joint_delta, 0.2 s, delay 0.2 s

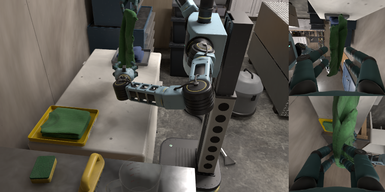R joints 140 45 -105 106 -40 55 58, 431 -11 421, 23 70 -68, -97 9 -23, 0, tips 19 -6 132, 19 11 132, -19 9 133, -19 -7 132. L joints 98 91 -113 118 -4 53 -13, 401 180 230, 15 -98 -9, 99 15 0, 42, tips 19 29 131, 19 -29 131, -19 -30 131, -19 29 131. Torso joints 696. Base. Camera 193 1132 764, 10 -80 -59, -99 -13 1

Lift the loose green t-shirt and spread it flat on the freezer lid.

R515497491506487491533500t500531478i500457466m500458466r500541466 L497499498504509491491501t500500500i500500500m500500500r500500500 B500500500
